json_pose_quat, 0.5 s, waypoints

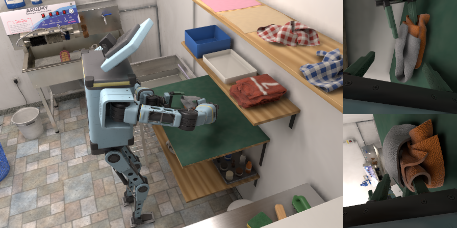R 506 20 942, -15 89 -42, 8 -41 -91, 46. L 425 76 961, 97 0 -23, -23 -2 -97, 108. Base. Camera -31 -1358 2092, 20 75 -64, 95 -30 -5
{"right": {"position": [0.506, 0.020, 0.942], "rotation": [0.536, -0.840, -0.076, 0.042], "gripper": 0.046}, "left": {"position": [0.425, 0.076, 0.961], "rotation": [0.435, -0.560, 0.551, -0.440], "gripper": 0.108}, "base": [0.000, 0.000, 0.000]}

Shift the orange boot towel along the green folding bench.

{"right": {"position": [0.507, 0.020, 0.951], "gripper": 0.050}}
